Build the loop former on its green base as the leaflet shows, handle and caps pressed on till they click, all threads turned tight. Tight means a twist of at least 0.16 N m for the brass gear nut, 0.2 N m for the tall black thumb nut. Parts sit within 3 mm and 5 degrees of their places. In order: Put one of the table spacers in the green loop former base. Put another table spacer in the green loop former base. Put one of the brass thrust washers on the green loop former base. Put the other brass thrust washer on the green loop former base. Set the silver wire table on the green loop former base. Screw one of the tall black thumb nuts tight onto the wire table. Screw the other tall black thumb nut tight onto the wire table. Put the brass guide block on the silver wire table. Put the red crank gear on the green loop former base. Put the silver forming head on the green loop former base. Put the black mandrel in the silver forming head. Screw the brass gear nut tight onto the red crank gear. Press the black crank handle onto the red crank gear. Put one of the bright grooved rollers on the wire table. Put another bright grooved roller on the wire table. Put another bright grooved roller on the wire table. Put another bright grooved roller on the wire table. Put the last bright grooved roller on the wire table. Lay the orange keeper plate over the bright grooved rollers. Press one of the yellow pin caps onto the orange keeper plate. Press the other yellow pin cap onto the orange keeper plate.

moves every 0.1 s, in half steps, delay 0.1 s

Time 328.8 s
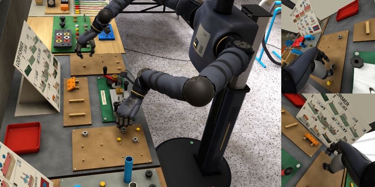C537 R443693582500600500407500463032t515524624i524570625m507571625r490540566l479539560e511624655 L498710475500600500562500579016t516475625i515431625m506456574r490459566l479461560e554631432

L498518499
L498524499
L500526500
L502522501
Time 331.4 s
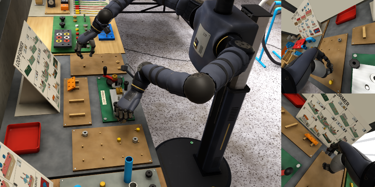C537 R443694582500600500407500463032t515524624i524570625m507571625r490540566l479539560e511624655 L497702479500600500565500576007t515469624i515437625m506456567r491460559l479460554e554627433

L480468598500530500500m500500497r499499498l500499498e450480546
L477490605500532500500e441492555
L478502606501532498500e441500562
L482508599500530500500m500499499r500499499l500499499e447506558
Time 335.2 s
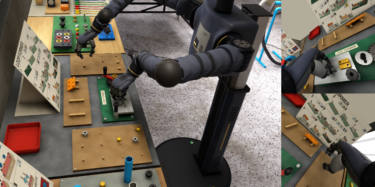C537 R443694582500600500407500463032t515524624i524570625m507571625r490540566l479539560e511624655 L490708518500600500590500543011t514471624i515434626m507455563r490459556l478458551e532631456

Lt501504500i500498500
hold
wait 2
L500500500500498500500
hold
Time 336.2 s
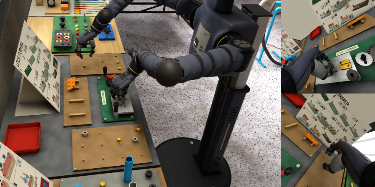C537 R443694582500600500407500463032t515524624i524570625m507571625r490540566l479539560e511624655 L490705518500600500590500544017t514475624i515432626m506455563r490458556l478458551e533630455

L527446431498494499500m500501505r500502503l500501501
L534466410500492500500m500501506r500502506l500502505
L540486397500490500500m500500506l500501504e576492424
L541496394500490500500m500499504l500500504e587494424
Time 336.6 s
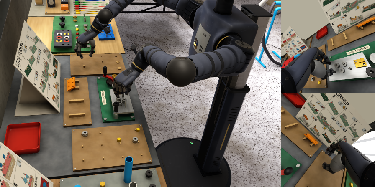C537 R443693582500600500407500463032t515524624i524570625m507571625r490540566l479539560e511624655 L495695505500600500588500547016t515474624i515432626m507456567r491460559l478460552e543623444

L540500395501490498500m500500502r500500502l501501504e593500431
L540502395501490498500m500500502r500500502l501501504e602506435
L540508397500490500500m500500502r500500502e602514446
L539522399498490499500r500500502e598524453
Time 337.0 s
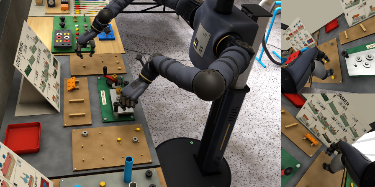C537 R443694582500600500407500463032t515524624i524570625m507571625r490540566l479539560e511624655 L503694482500600500584500554016t515474624i515431626m507455570r490460563l479461558e563623428

L533540414498490499500m500500502r500500502l500500501e580530467
L523558440e549528482
L514564467500496500500
L506554485m500501501
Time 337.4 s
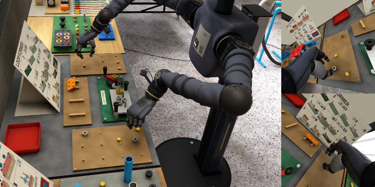C537 R443694582500600500407500463032t515524624i524570625m507571625r490540566l479539560e511624655 L510702465500600500581500559016t515474624i515431626m507455573r490460565l479461560e580628420

L502536494
L500516500
hold
L500498500
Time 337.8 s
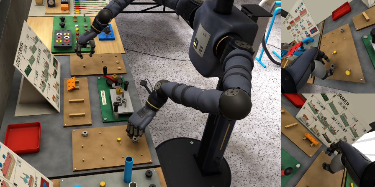C537 R443694582500600500407500463032t515524624i524570625m507571625r490540566l479539560e511624655 L511710463500600500580500560015t515474624i515431626m507456574r490460566l479461560e579632420

hold
hold
L498510499t501503500i500498499
L498520499
L500524500t500502500
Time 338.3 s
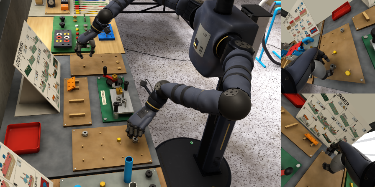C537 R443694582500600500407500463032t515524624i524570625m507571625r490540566l479539560e511624655 L510712462500600500580500560017t515476624i515431625m507456574r490460566l479461560e579632420

L500524500i500499500
L500522500
L502518501
L500510500
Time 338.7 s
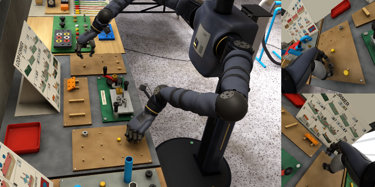C537 R443694582500600500407500463032t515524624i524570625m507571625r490540566l479539560e511624655 L511717462500600500580500560019t515477624i515429625m507456574r490460566l479461560e578634420

hold
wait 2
Lt500495500i499503500
hold
Li500503500
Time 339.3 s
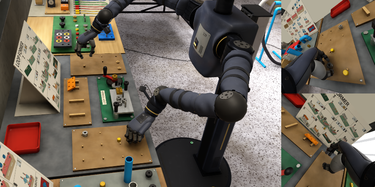C537 R443694582500600500407500463032t515524624i524570625m507571625r490540566l479539560e511624655 L510717462500600500580500560016t515475624i515431625m507456574r490460566l479461560e577635421

Lt500496500i500504500
hold
Lt500497500i500504500
Lt500497500i500504500
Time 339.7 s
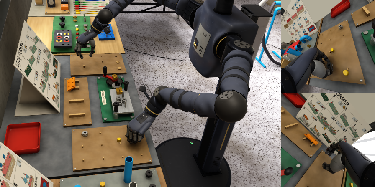C537 R443694582500600500407500463032t515524624i524570625m507571625r490540566l479539560e511624655 L510717462500600500580500560010t515471624i515434625m507456574r490460566l479461560e577635421

Lt500496500i500504500
Lt500498499i500502499
Lt500494498i501506498m500500498r500499498l500500498
Lt500493498i501507498m500500497r500500497l501500497
Lt501492498i501507498
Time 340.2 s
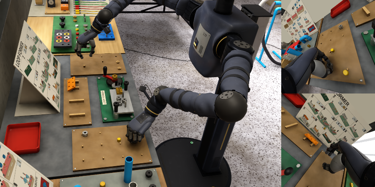C537 R443694582500600500407500463032t515524624i524570625m507571625r490540566l479539560e511624655 L510717462500600500580500560008t515469624i515436625m507456573r490460565l479461559e577635421

L500488500m500500497r500500497l501499497
L501470503i501507498m500500497r500500497e504482500
L499446506m500500497l500500498
L496424514500502500500m500500497r499500497l500500498
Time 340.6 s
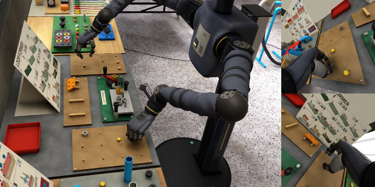C537 R443694582500600500407500463032t515524624i524570625m507571625r490540566l479539560e511624655 L511715462500600500580500560007t515469624i515437625m507456569r491460561l479460555e578633420

L490418533500504500500
L482426558500506500500m500500497r500499497l500499498e457466519
L474448580500510500500e428464530
L470472596498512499500m500500497r500499498l500499498
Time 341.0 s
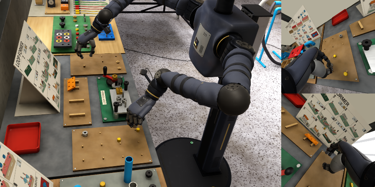C537 R443693582500600500407500463032t515524624i524570625m507571625r490540566l479539560e511624655 L509699469500600500582500558007t515469624i515437625m507456566r490460558l479460553e576627422

L468490604500512500500
L470500605501512498500e403492559
L472502595501510498500m499499499r500498499l500499499e413494561
L476502581500510500500e431498555
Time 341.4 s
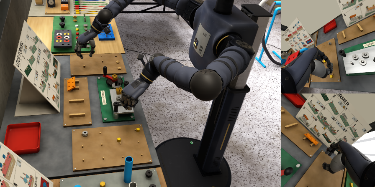C537 R443694582500600500407500463032t515524624i524570625m507571625r490540566l479539560e511624655 L502696493501600500587499549007t515469624i515437625m507456563r490459556l478459551e551623436

L481506564502508501500e448504545
L489514545502504501500e463508534
L493512525
L498506510500502500500
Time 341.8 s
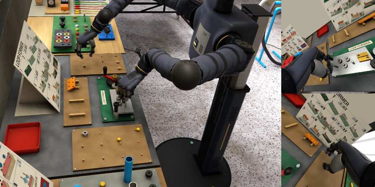C537 R443694582500600500407500463032t515524624i524570625m507571625r490540566l479539560e511624655 L499697505501600500589499546008t515469624i515437625m506455563r490457556l478458551e544623443

hold
hold
L501502498502500501500
L501506498
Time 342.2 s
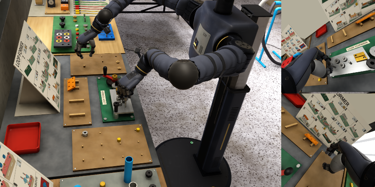C537 R443693582500600500407500463032t515524624i524570625m507571625r490540566l479539560e511624655 L498698506501600500589499545008t515469624i515437625m506455563r490457556l478458551e542624444

L501508498
L501508498
L500506500
L502506501
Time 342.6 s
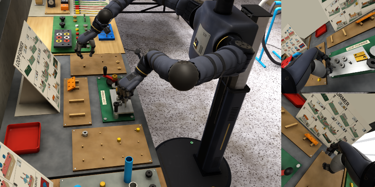C537 R443694582500600500407500463032t515524624i524570625m507571625r490540566l479539560e511624655 L498699506501600501589499545008t515469624i515437625m506455563r490457556l478458551e543625443

L502506501
L500508500
L500506500
L500506500
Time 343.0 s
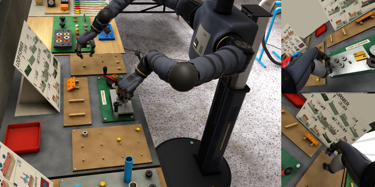C537 R443694582500600500407500463032t515524624i524570625m507571625r490540566l479539560e511624655 L498701506501600501589499545008t515469624i515437625m506455563r490457556l478458551e542626443

L500510500
L500514500
L500514500
L500514500
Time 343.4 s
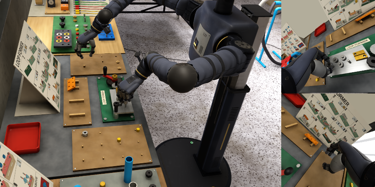C537 R443694582500600500407500463032t515524624i524570625m507571625r490540566l479539560e511624655 L498703506501600501589499545008t515469624i515437625m506455563r490457556l478458551e542627444

L500514500
L500514500499500502500
L500514500
L500514500
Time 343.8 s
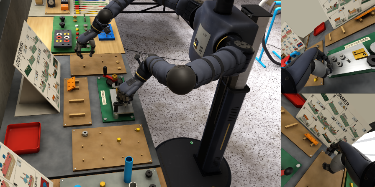C537 R443694582500600500407500463032t515524624i524570625m507571625r490540566l479539560e511624655 L498706506500600501589500545008t515469624i515437625m506455563r490457556l478458551e542629444

L500512500
L500508500
hold
hold
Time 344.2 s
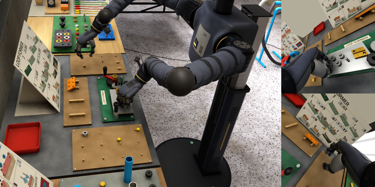C537 R443694582500600500407500463032t515524624i524570625m507571625r490540566l479539560e511624655 L498708506500600500589500545008t515469624i515437625m506455563r490457556l478458551e541631444

hold
Lt501496499i500503499
Lt500501500i500501500
Lt500502500i500499500
Lt500503500i500497500
Li500497500
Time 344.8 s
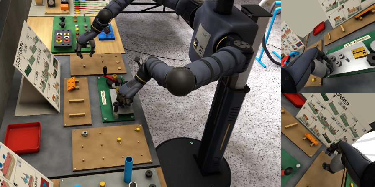C537 R443694582500600500407500463032t515524624i524570625m507571625r490540566l479539560e511624655 L498708506500600500589500545010t515471624i515436625m506455563r490457556l478458551e541631444

hold
Lt500502500m500501505r500502504l500502504
Lt500502500i500499500m500501506r500501504l500501503
Lt500502500r500502507l501502506
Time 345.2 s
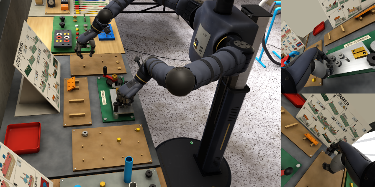C537 R443694582500600500407500463032t515524624i524570625m507571625r490540566l479539560e511624655 L498708506500600500589500545013t515473624i515433625m506456564r490458556l478459551e541631444

Li500499500l500500503
L500488500m500502504r499500504l500500503e500484500
L500468500r500500502l500500502
L491450490498498499500m500501503r500500502
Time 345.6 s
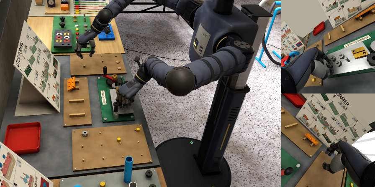C537 R443694582500600500407500463032t515524624i524570625m507571625r490540566l479539560e511624655 L498708506500600500589500545015t515474624i515431625m506457569r490459563l478460557e541630444

L475440472498494499500m500499502
L452444454500492500500r500500502l501500501
L434464435500488500500e524478480
L428484425500486500500m500499502l500501501e516490487
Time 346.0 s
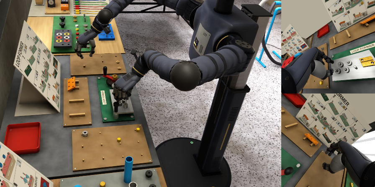C537 R443694582500600500407500463032t515524624i524570625m507571625r490540566l479539560e511624655 L493696501500600500588500548014t515474624i515432625m506458572r490459565l478460558e545624441

L424494424500486500500l500501501e511500489
L424498424500486500500e504506495
L424500424500484500500e497506501
L428510425499484502500e491512507
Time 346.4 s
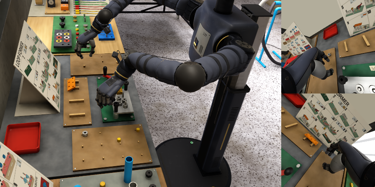C537 R443694582500600500407500463032t515524624i524570625m507571625r490540566l479539560e511624655 L477694485501600500582499557015t515474624i515431625m506457574r490459566l479461560e547623439

L430526429499486502500e485522511
L443544441499490502500e481530514
L460558461499492502500e484534513
L479560478e484534513
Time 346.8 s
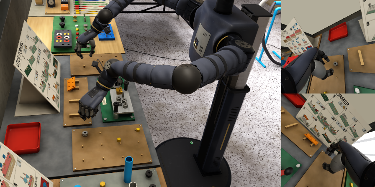C537 R443694582500600500407500463032t515524624i524570625m507571625r490540566l479539560e511624655 L462699470501600500576499565015t515474624i515431625m506457574r490459566l479461560e544627441

L491552492
L497536497
hold
hold
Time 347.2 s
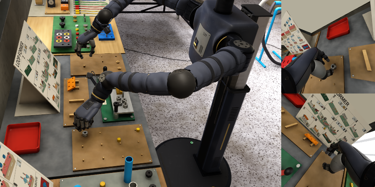C537 R443694582500600500407500463032t515524624i524570625m507571625r490540566l479539560e511624655 L459710467501600500575500566015t515474624i515431625m506457574r490459566l479461560e542633443

L501500503
hold
L502506501500498500500t500503500i499498500
L501514498
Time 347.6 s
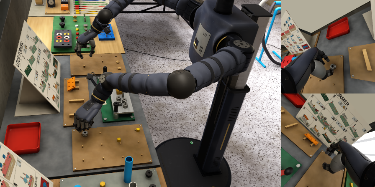C537 R443694582500600500407500463032t515524624i524570625m507571625r490540566l479539560e511624655 L459710467500600500575500566015t515474624i515431625m506457574r490459566l479461560e542633443

L501522498i500498500
L500524500
L500522500
L500520500
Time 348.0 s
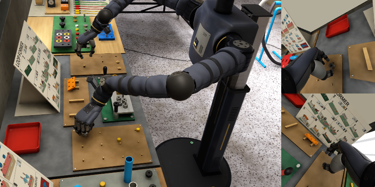C537 R443694582500600500407500463032t515524624i524570625m507571625r490540566l479539560e511624655 L459714467500600500574500567019t515477624i515429625m506457574r490459566l479461560e541635444

L502516501
hold
hold
hold
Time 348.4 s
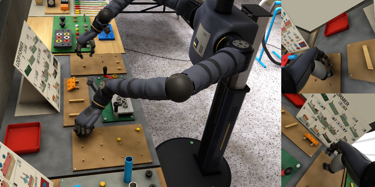C537 R443694582500600500407500463032t515524624i524570625m507571625r490540566l479539560e511624655 L459718467500600500574500567019t515477624i515429625m506457574r490459566l479461560e541637444

Lt501495500i500504500
hold
Lt500496500
Lt500497500i500504500
Lt500497500i500504500
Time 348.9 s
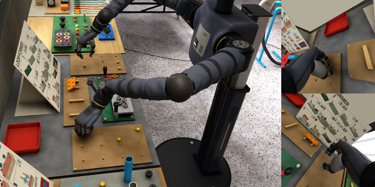C537 R443694582500600500407500463032t515524624i524570625m507571625r490540566l479539560e511624655 L459718467500600500574500567013t515473624i515432625m506457574r490459566l479461560e541637444

Lt500497500i500504500
Lt500497500i500504500
Lt500501500i499500500
Lt500497499i500504499m500500499r500500499l500500499
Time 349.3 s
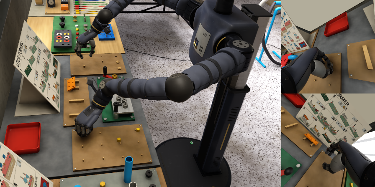C537 R443694582500600500407500463032t515524624i524570625m507571625r490540566l479539560e511624655 L459718467500600500574500567009t515470624i515436626m506457574r490459566l479461560e541637444

L500500500t500492498i501508498m500500497r500500497l501500497
L500488500i501508498
L499470502i501508498m500500497r500500497l501499497e502478496
L502444505500502500500t501492498m500500497r500500497l501500497e508466492
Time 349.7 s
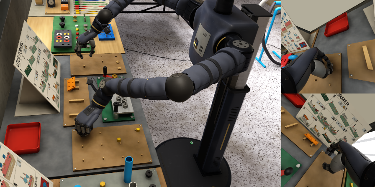C537 R443694582500600500407500463032t515524624i524570625m507571625r490540566l479539560e511624655 L459716467500600500574500567008t515470624i515437625m506457572r490460564l479461557e541637444

L508424512500506500500m500500497e511456489
L520418530500512500500m500500497r500500497l500500498
L532426553500520500500
L543448573501528498500m500500497r500500497l500500498
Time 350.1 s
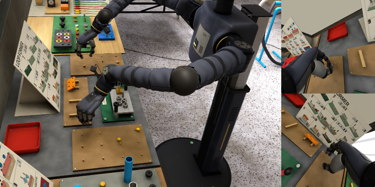C537 R443694582500600500407500463032t515524624i524570625m507571625r490540566l479539560e511624655 L462701472500600500579500562007t515469624i515437625m506456568r491460560l479461554e544628442

L550474582501532498500
L554492588501534498500m500500497r499499497l500499498
L555498589500536500500e499490502
L555498589500536500500e495488507
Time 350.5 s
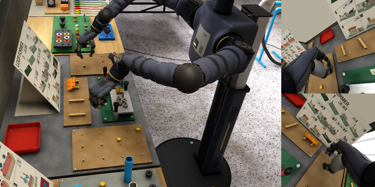C537 R443694582500600500407500463032t515524624i524570625m507571625r490540566l479539560e511624655 L473695489500600500591500541007t516469624i515437625m507456565r490459557l479460552e546625440

L555500589501536498500m500499498r500499499l500499499e492492508
L554502588501536498500e488496512
L554500588501534498500e485494515
L550502582501532498500t500492498r500498499l500499500e481500520
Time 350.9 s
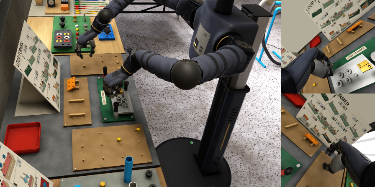C537 R443694582500600500407500463032t515524624i524570625m507571625r490540566l479539560e511624655 L485695508500600499599500516008t516469624i515437625m507455563r490458556l478459551e544623442

L543504573502528501500e481502520
L535508556502522501500
L525514539500516500500
L514512523500510500500
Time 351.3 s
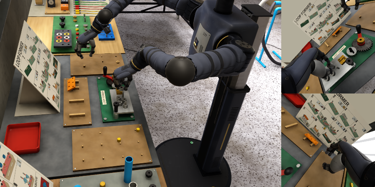C537 R443694582500600500407500463032t515524624i524570625m507571625r490540566l479539560e511624655 L493697522500600500600500497008t515469624i515437625m507455563r490457556l478458551e540623447

hold
L502500501
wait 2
L501502498
L502506496
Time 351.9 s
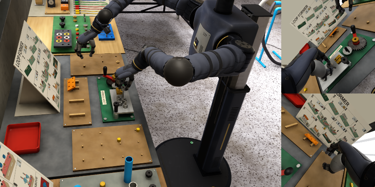C537 R443694582500600500407500463032t515524624i524570625m507571625r490540566l479539560e511624655 L495698524500600500600500494008t515469624i515437625m507455563r490457556l478458551e539624448

L503508497
L501508498
L500506500
L500506500
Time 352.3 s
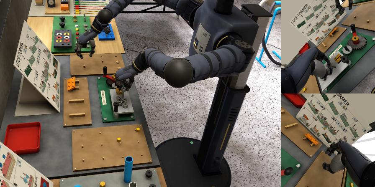C537 R443694582500600500407500463032t515524624i524570625m507571625r490540566l479539560e511624655 L495700523500600500600500494008t515469624i515437625m507455563r490457556l478458551e539625447

L500506500500502500500
L500506500
L500506500
L500506500
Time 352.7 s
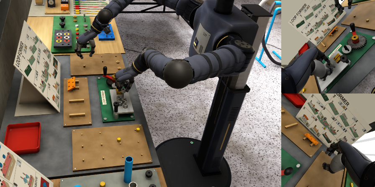C537 R443694582500600500407500463032t515524624i524570625m507571625r490540566l479539560e511624655 L495701524500600500600500494008t515469624i515437625m507455563r490457556l478458551e539626447

L500510500
L500514500
L500514500
L500514500
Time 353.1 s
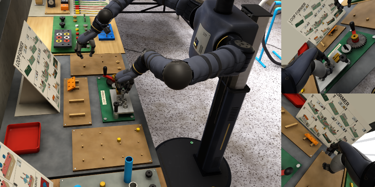C537 R443694582500600500407500463032t515524624i524570625m507571625r490540566l479539560e511624655 L495703524500600500600500494008t515469624i515437625m507455563r490457556l478458551e539628448

L502514501
L503514499
L501514498
L500514500
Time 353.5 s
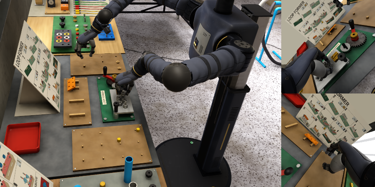C537 R443694582500600500407500463032t515524624i524570625m507571625r490540566l479539560e511624655 L495706524500600500600500494008t515469624i515437625m507455563r490457556l478458551e538630448

L500510500e497500501
L500508500
hold
hold
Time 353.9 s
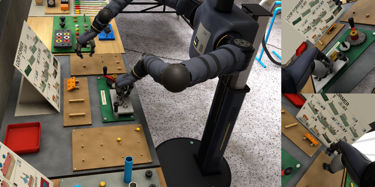C537 R443693582500600500407500463032t515524624i524570625m507571625r490540566l479539560e511623655 L495708524500600500600500494008t515469624i515437625m507455563r490457556l478458551e538630448

hold
hold
Rt500491500i500509500m500508500 Lt500496499i501504499
Rt500488500i500512500m500512500 Lt500501500i500501500
Lt500502500i500498500
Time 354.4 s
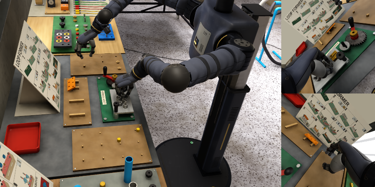C537 R443694582500600500407500463035t515522624i524572626m507572625r490540566l479539560e511623655 L495709524500600500600500494008t515469624i515437625m507455563r490457556l478458551e538631448

Lt500503500i500497500
Lt500503500i500496500
hold
Lm500501505r500502504l501502503
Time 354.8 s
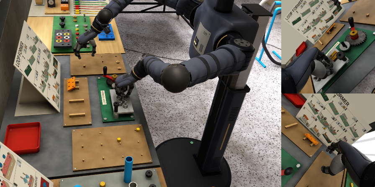C537 R443694582500600500407500463055t515512624i524582625m507582625r490540566l479539560e511623655 L495709524500600500600500494013t515473624i515434625m507455563r490457556l478458551e538631448

Lt500501500i500499500m500502507l501503504
Lm500502508r500502507l500501504
L500500500500498500500m500500505r500500504l500501502
L500488500m500499504r500500504l500500502
